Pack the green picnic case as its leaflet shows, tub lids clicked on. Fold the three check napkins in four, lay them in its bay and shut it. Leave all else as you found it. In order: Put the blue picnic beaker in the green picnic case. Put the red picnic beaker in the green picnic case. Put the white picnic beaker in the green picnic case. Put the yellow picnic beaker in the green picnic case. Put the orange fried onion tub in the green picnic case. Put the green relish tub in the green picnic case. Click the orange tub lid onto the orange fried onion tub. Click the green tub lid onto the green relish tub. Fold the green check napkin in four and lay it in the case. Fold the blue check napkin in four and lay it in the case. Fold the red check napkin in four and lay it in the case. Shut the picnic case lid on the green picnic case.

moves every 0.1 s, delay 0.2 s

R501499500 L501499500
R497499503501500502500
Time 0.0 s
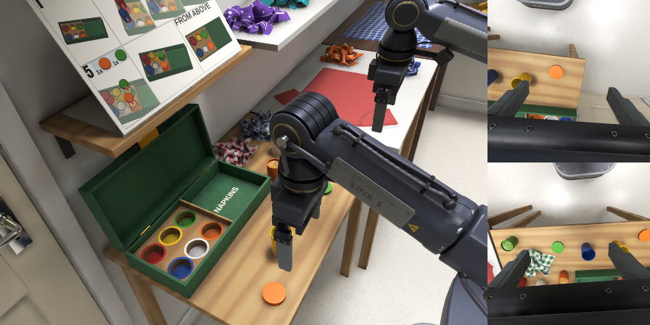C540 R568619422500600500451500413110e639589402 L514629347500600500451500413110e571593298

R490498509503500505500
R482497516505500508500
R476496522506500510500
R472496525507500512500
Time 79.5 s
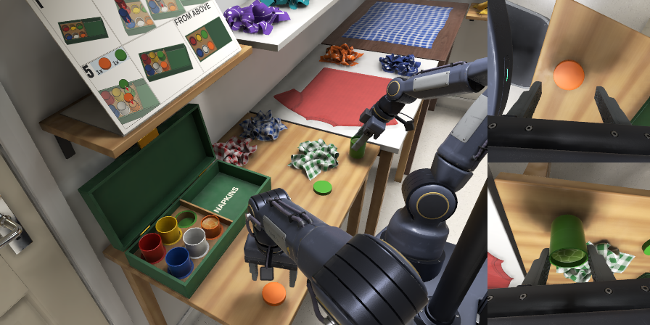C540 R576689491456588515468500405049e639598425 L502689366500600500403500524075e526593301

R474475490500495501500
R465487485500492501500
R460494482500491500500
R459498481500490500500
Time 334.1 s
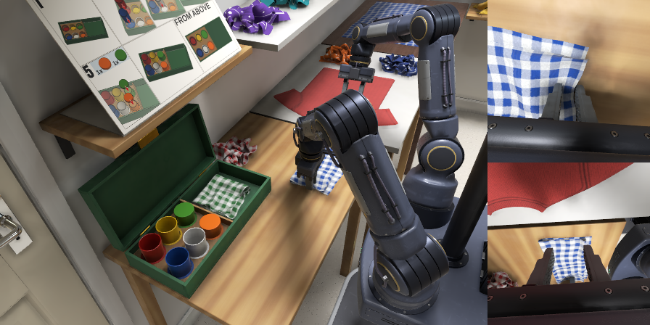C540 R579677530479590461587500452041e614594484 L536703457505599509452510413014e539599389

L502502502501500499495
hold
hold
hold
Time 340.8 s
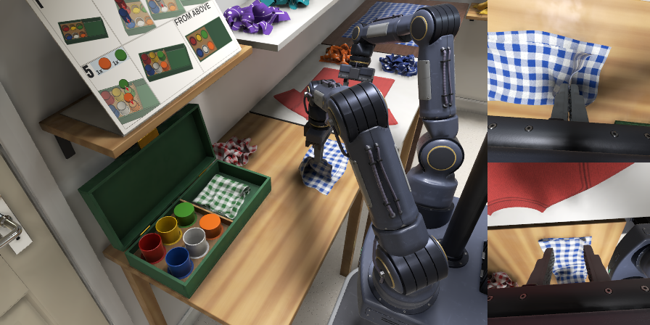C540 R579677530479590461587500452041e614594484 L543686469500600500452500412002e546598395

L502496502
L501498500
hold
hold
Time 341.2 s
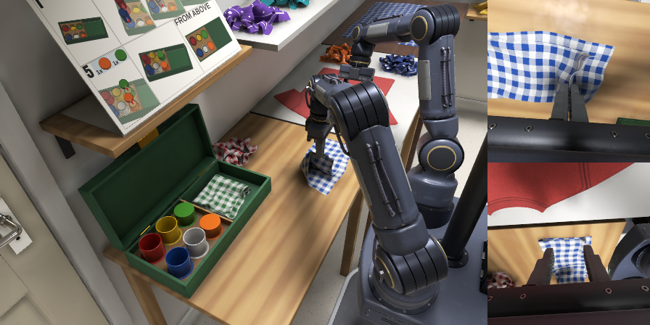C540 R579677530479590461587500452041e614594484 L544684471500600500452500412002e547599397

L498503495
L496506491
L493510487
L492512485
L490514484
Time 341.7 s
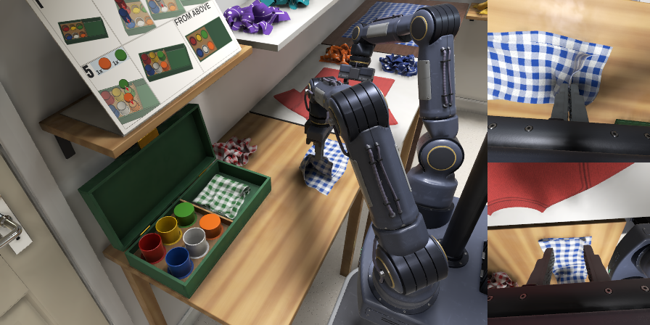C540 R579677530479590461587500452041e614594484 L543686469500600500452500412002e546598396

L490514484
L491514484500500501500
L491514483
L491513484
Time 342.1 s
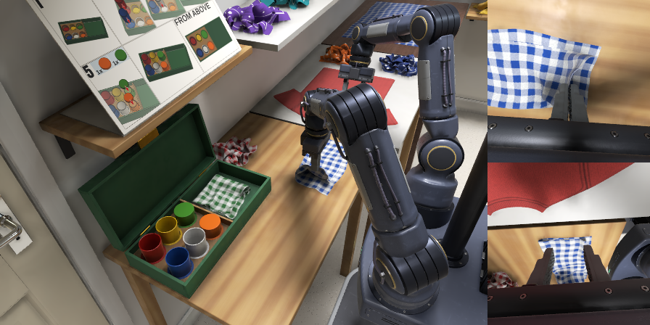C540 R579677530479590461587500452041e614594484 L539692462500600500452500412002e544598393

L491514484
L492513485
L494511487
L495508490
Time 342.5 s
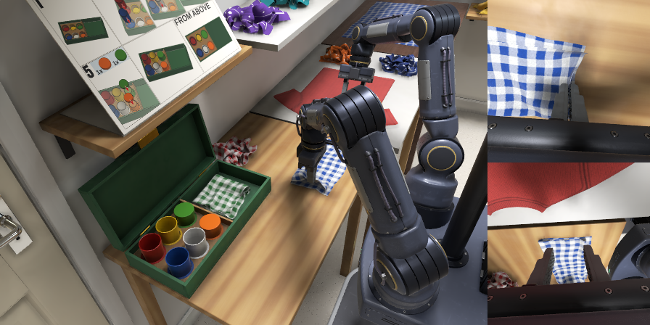C540 R579677530479590461587500452041e614594484 L536698456500600500452500412002e543597390

L496505493
L498502496
hold
hold
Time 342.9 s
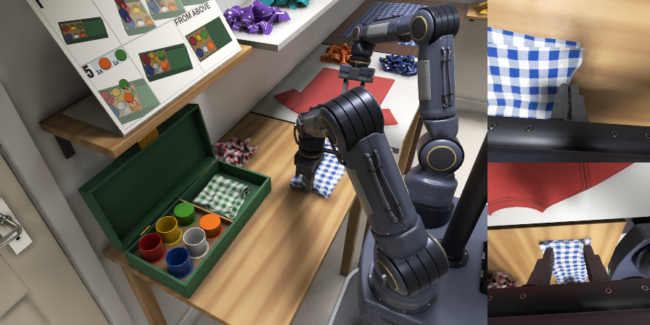C540 R579677530479590461587500452041e614594484 L534701452500600500452500412002e541597388

L501499500500500500507
L501499500500500500522
L501499501
L502498501500500500537
L502498502
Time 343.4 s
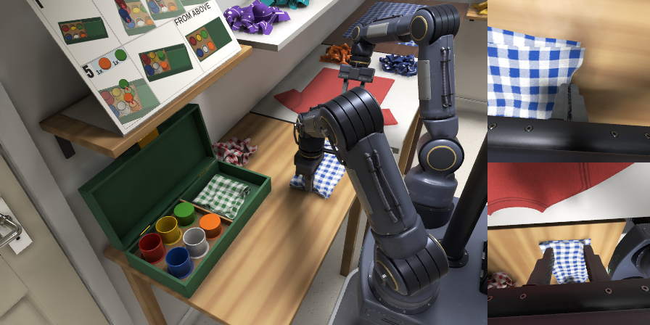C540 R579677530479590461587500452041e614594484 L534701452500600500452500412008e541598389

L502498502500500500517
hold
L501499500
hold
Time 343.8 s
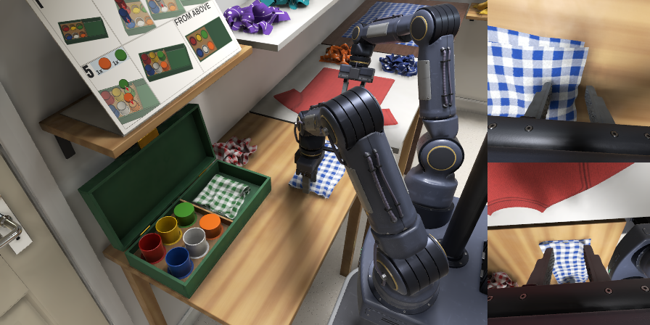C540 R579677530479590461587500452041e614594484 L535701454500600500452500412046e542598389

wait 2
L501501499501500499500
L503502500502500498500
L503503501503500498500
L503502501503500499500
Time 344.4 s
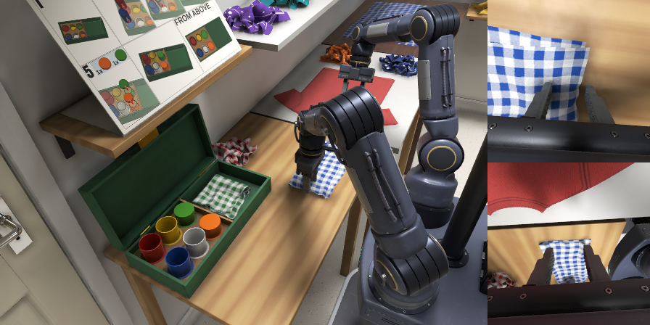C540 R579677530479590461587500452041e614594484 L535701454500600500452500412046e541598389

L502501500
hold
hold
hold
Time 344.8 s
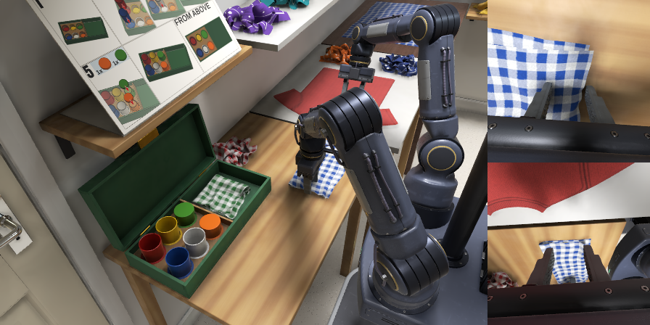C540 R579677530479590461587500452041e614594484 L536702455502600503452504412046e541598389

L500500499
L500502499
L500504499
L500504499
L500504499
L500503499
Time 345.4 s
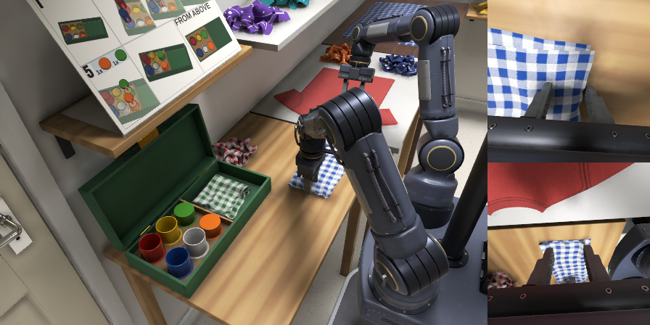C540 R579677530479590461587500452041e614594484 L536703455502600504452504412046e541598389

L500499499
hold
hold
hold
hold
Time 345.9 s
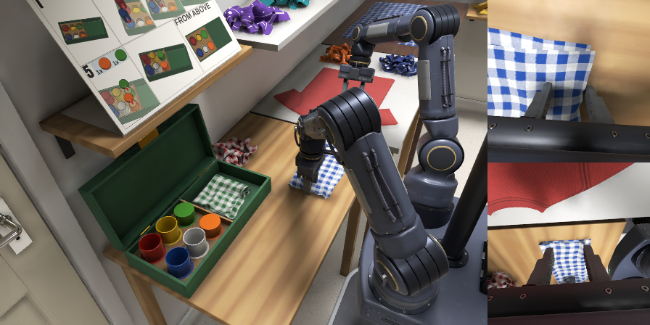C540 R579677530479590461587500452041e614594484 L536703455502600503452504412046e541598390

hold
L500500499
L500501499
L500502499
L500503499
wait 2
L500503499501500499495
L501503499
L501502500501500499490
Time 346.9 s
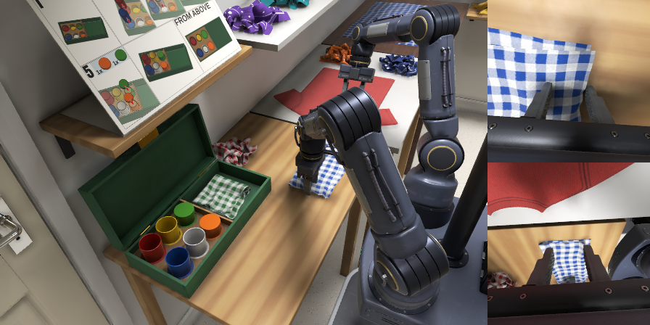C540 R579677530479590461587500452041e614594484 L536704455502600503452503412046e541598390

hold
L503502503502500499493
L503502504
L504502504502501499494
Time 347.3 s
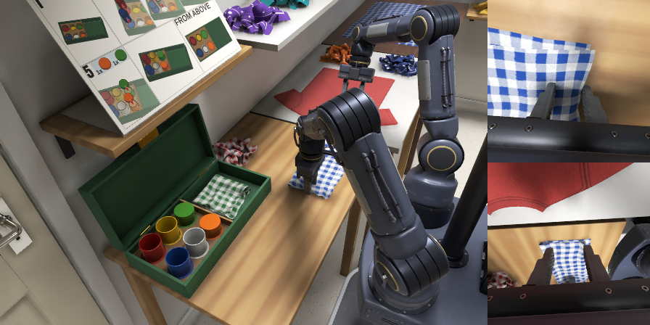C540 R579677530479590461588500452041e614594484 L535704454502600503452504412037e540598390

L504502504502501499500
L503501503503500499495
L503501503
L503502502502500498495
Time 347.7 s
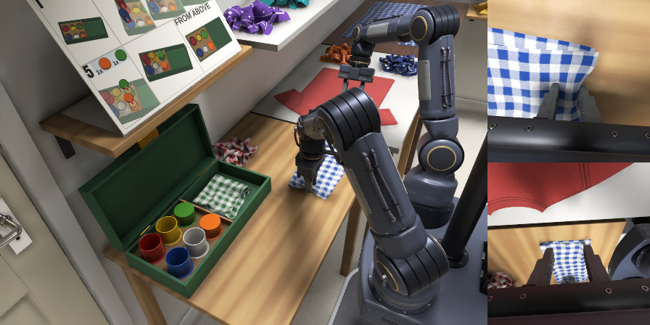C540 R579677530479590461587500452041e614594484 L536704455502600504452504412026e541598390

L503502502
L503502502502500499494
hold
L503502502502500499496
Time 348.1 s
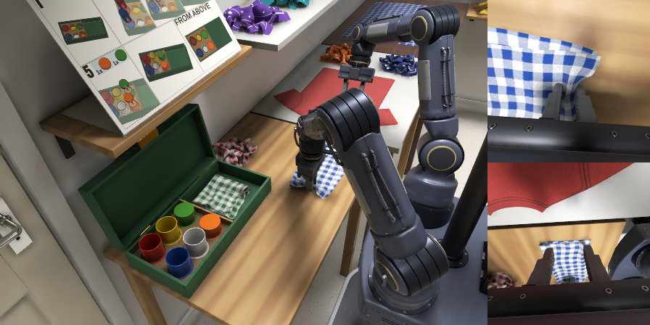C540 R579677530479590461587500452041e614594484 L536703456503600505452506412017e540599390

L503502503
L503502502501500499495
L503502502501500499495
hold
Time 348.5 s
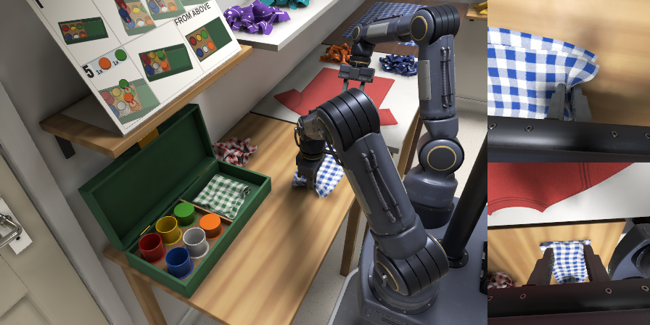C540 R579677530479590461587500452041e614594484 L537703457504600507452508412009e540599390

hold
hold
L501502499500501500490
hold
L500503499500500500500
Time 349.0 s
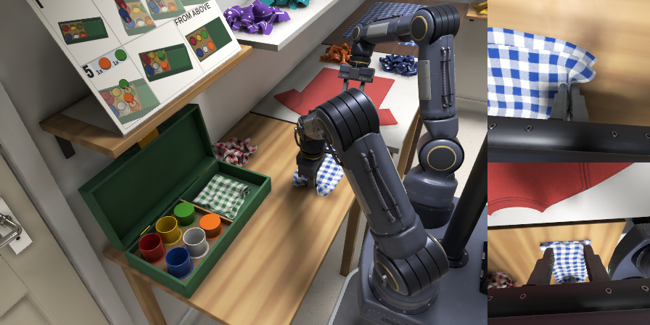C540 R579677530479590461587500452041e614594484 L537703457504600508452509413004e540599390

hold
hold
L501502499
hold
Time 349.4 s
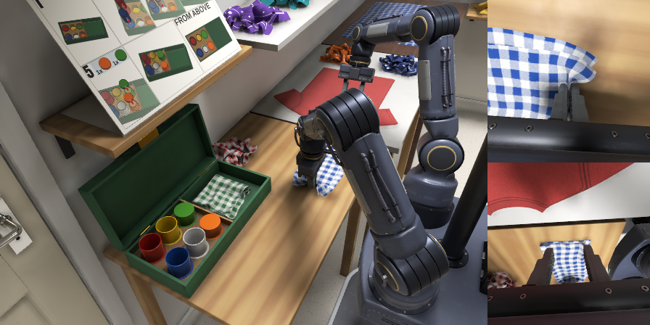C540 R579677530479590461587500452041e614594484 L537703457504600508452509413003e540599390

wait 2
L501496500499500501500
L502491501497500502500
L503484503495500503500
L504480505494500503500
L506478509
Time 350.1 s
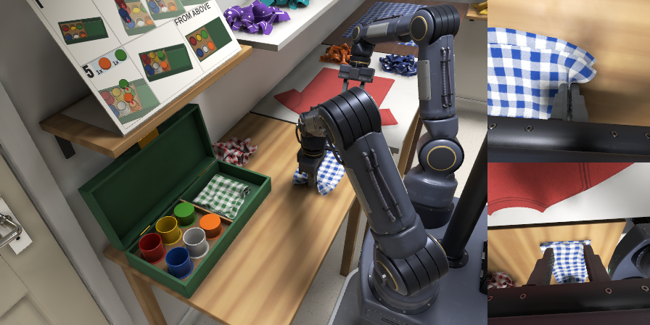C540 R579677530479590461587500452041e614594484 L538701458503600505452505412003e541598390

L508479512
L509481513
L510482514
L510484514
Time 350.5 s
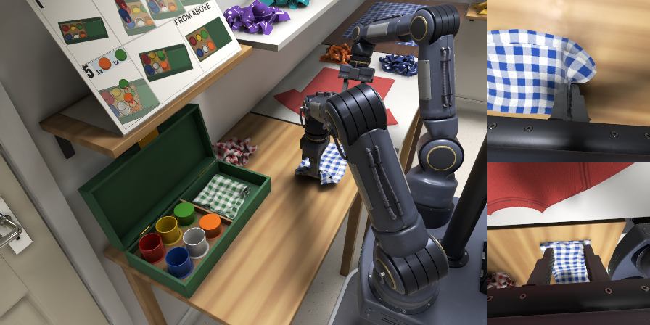C540 R579677530479590461587500452041e614594484 L540693462501600500452501412003e544598393

L510484516
L511487517
L512491518
L513494519
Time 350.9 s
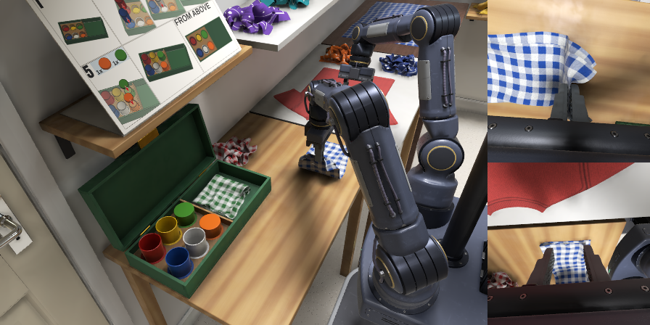C540 R579677530479590461587500452041e614594484 L544686469501600500452501412003e546598396

L512495520500500501500
L512497518
L510498516
L508498511
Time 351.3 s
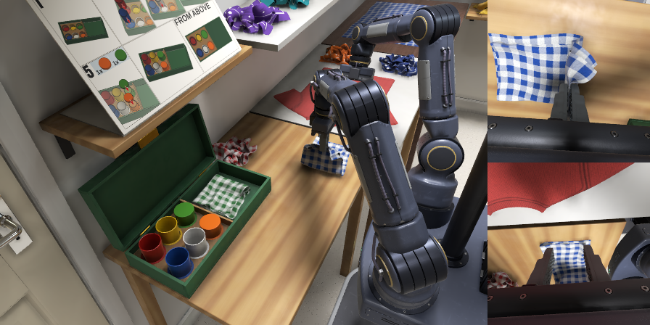C540 R579677530479590461587500452041e614594484 L549684478500600500452500412003e549601402

L506498508
hold
hold
hold
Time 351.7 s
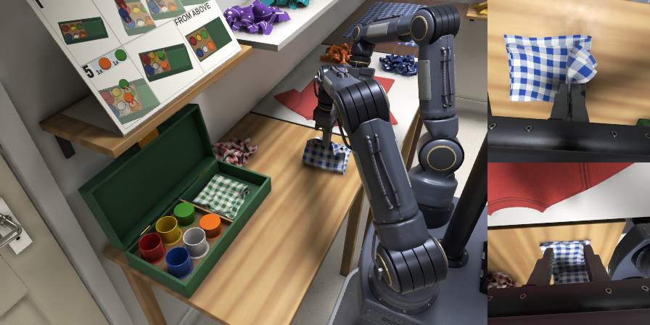C540 R579677530479590461587500452041e614594484 L551683483500600500452500412003e551603407

hold
L500499499
L501499500
L503501503
L505504507
L507506511
L509507514
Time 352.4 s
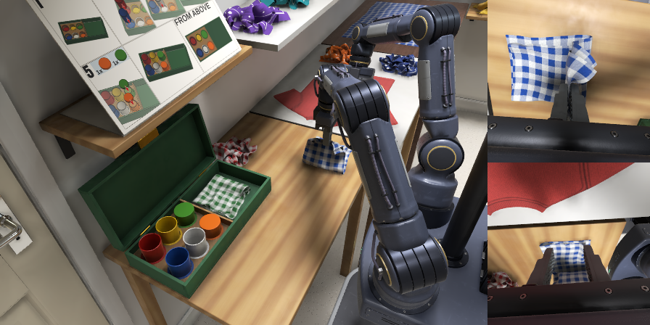C540 R579677530479590461587500452041e614594484 L552683484500600500452500412003e551604408

L510508516
L509508515
L509509515
L509509514
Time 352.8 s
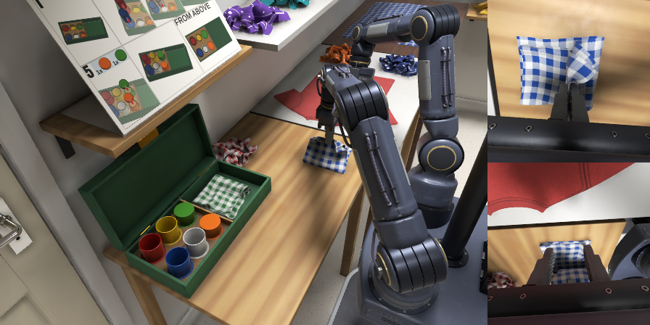C540 R579677530479590461587500452041e614594484 L555686490500600500452500412003e553607414

L509511513
L508512511
L507514511
L507514511
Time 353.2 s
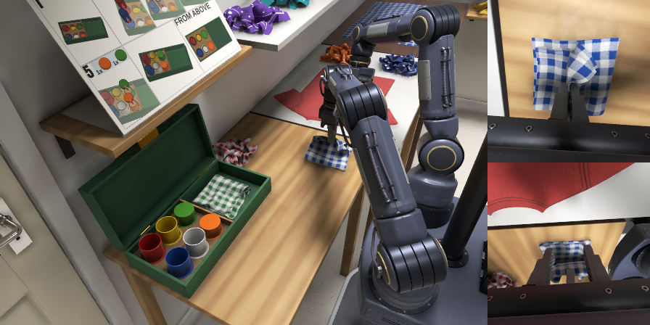C540 R579677530479590461587500452041e614594483 L558691496500600500452500412003e555612420

L507513509
L506510507
L504507505
L502505504
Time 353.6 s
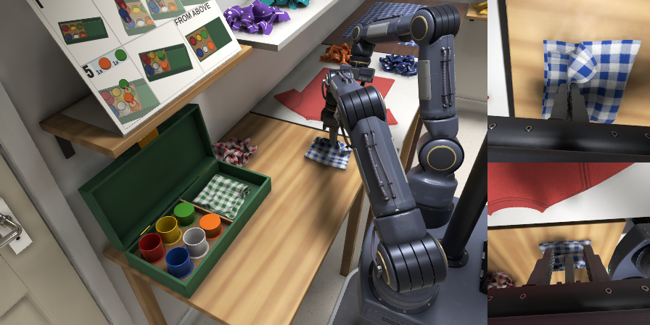C540 R579677530479590461587500452041e614594483 L561697501500600500452500412003e557617425

hold
hold
hold
hold
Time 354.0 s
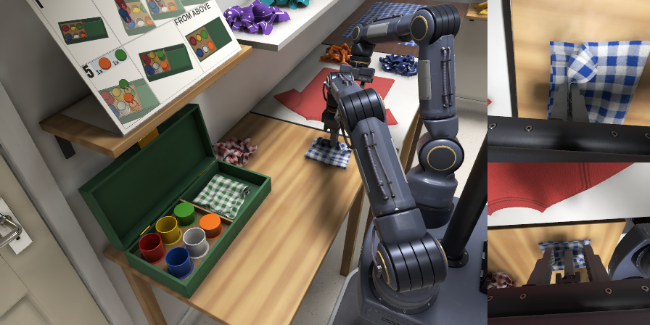C540 R579677530479590461587500452041e614594483 L562699503500600500452500412003e558620428

L501499499500500500523
hold
hold
hold
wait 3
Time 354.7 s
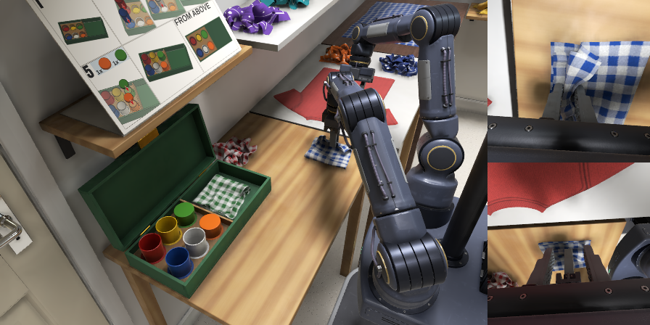C540 R579677530479590461587500452041e614594483 L562699503500600500452500412024e558620428

hold
L501501501
L503502503
L505502506
L506501508
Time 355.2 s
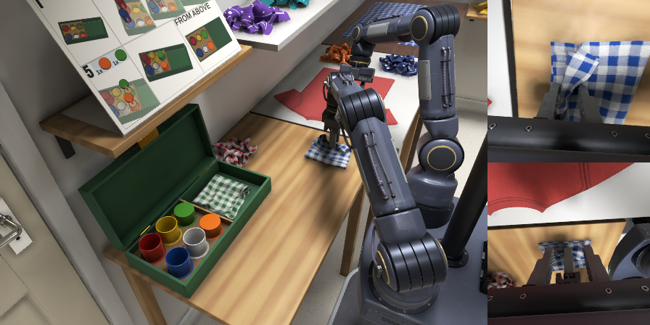C540 R579677530479590461587500452041e614594483 L562700504500600500452500412026e558621428

L507501509
L507500510
L507499510
L507498509
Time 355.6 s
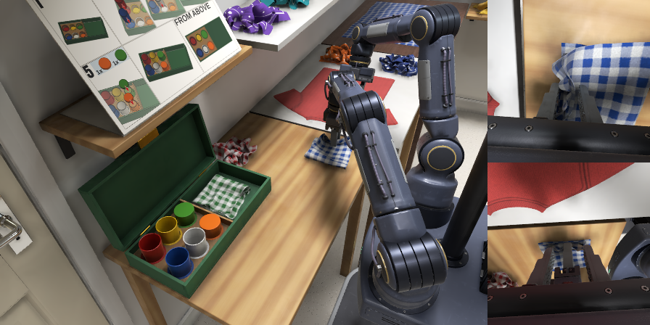C540 R579677530479590461587500452041e614594483 L564700507500600500452500412026e560623431

L507496508
L505493507
L503491505
L502491503
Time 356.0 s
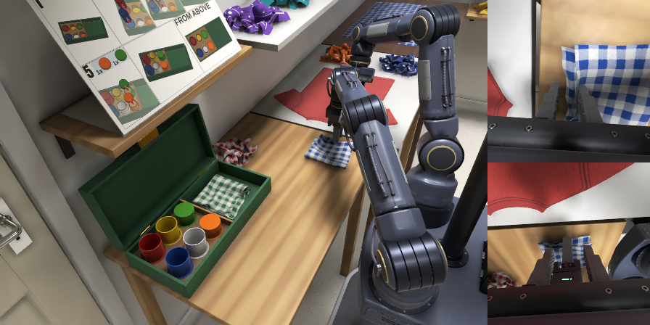C540 R579677530479590461587500452041e614594483 L567700512500600500452500412026e563628434

L502492501
L502493500
hold
L500498499
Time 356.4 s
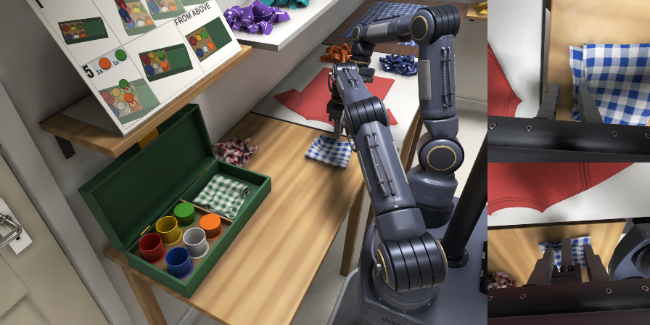C540 R579677530479590461587500452041e614594483 L568697514500600500452500412026e564630436

hold
hold
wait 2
L499493496500500499503
L497486493500500499510
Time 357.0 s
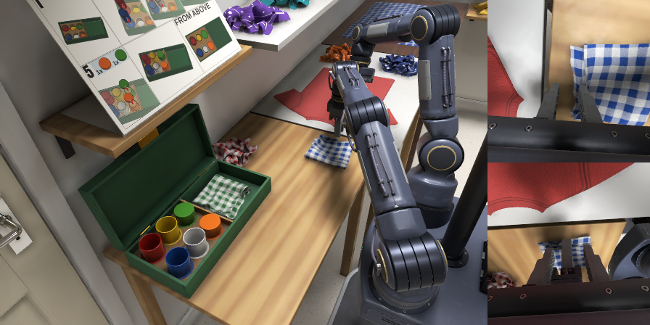C540 R579677530479590461587500452041e614594483 L568696514500600500452500412026e564630436

L493479488
L491477483500500500512
L488481478
L485488474
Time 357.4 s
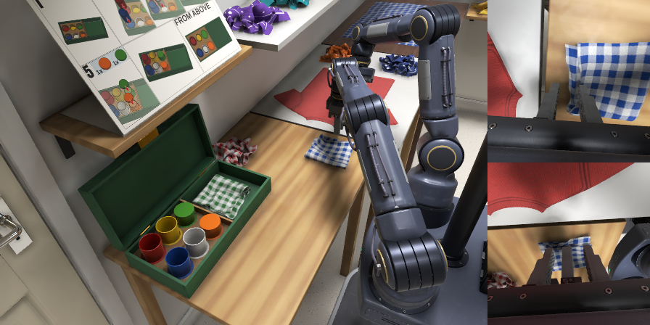C540 R579677530479590461587500452041e614594483 L566690510501600500452500412035e562623431

L483493471
L483494470500500500504
L483495470
L483496472
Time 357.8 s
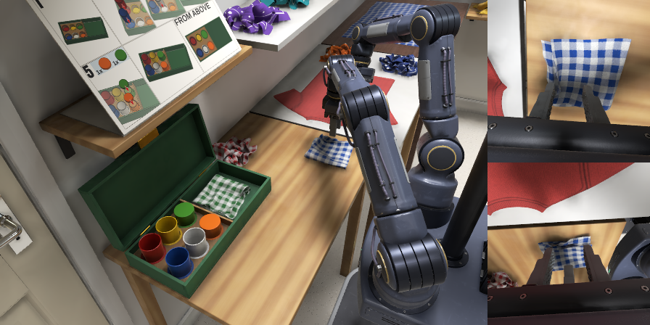C540 R579677530479590461587500452041e614594484 L560685500501600500452501412042e557612421

L485496474
L487497477e488489482
L490497483
L493498488500500500503
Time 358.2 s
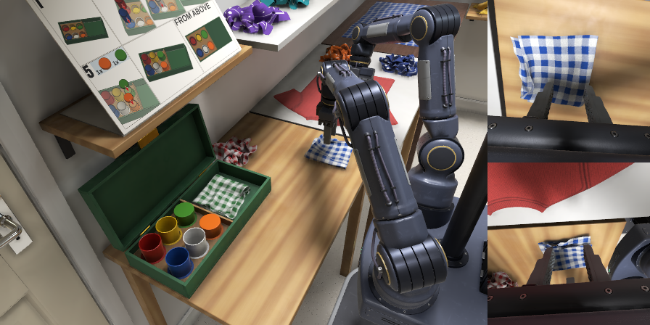C540 R579677530479590461587500452041e614594484 L555684490501600500452501412042e553607413

L497498493
hold
hold
hold
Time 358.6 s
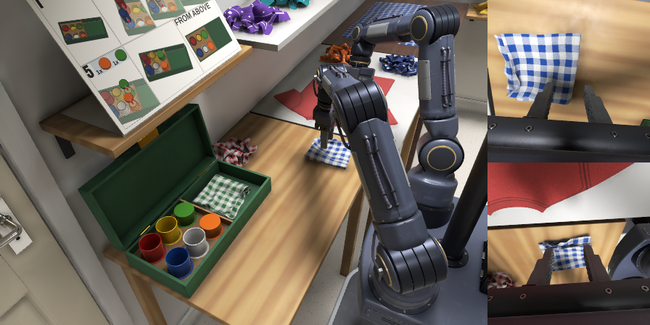C540 R579677530479590461587500452041e614594484 L552683484501600500452501412042e551604408

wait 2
L501504499501500500500
L501510499
L501516500502500499500
L501519500503500499500
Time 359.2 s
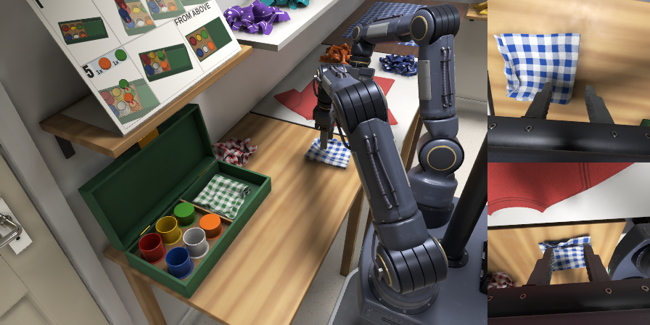C540 R579677530479590461587500452041e614594484 L552684485501600501452501412045e551604409

L501520500503500499500
L501521500503500499500
L501521500
L501520499
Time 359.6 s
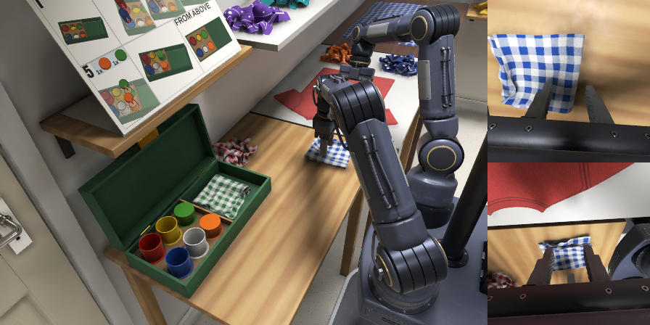C540 R579677530479590461587500452041e614594484 L552693485502600504452505412045e549605410

L501516499
L500511499
L500505499
hold
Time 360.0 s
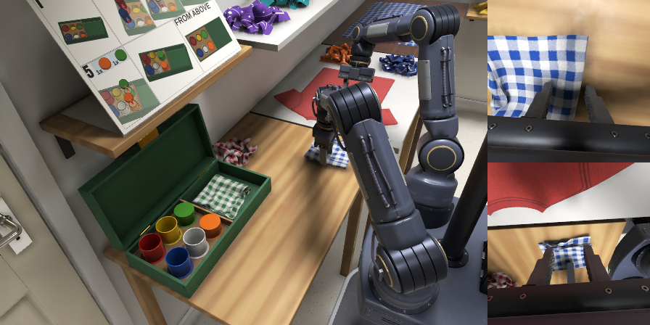C540 R579677530479590461587500452041e614594484 L552701485503600505452506413045e549607412

hold
hold
L500500499
L500502499
L500503498
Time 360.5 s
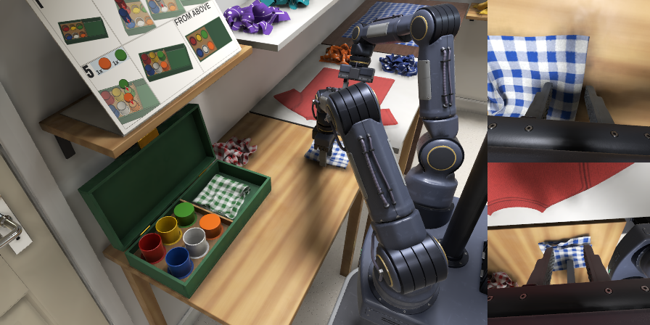C540 R579677530479590461587500452041e614594484 L552702485503600505452506412045e549607412

L500504498
L500504499501500499500
L501504499
L500499499500500500500
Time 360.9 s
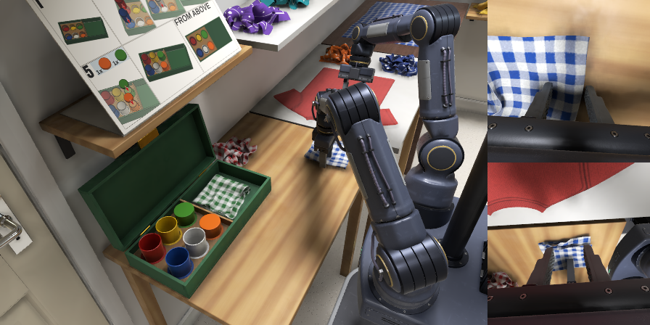C540 R579677530479590461587500452041e614594484 L552703485503600506452506413045e548608412

hold
hold
hold
hold
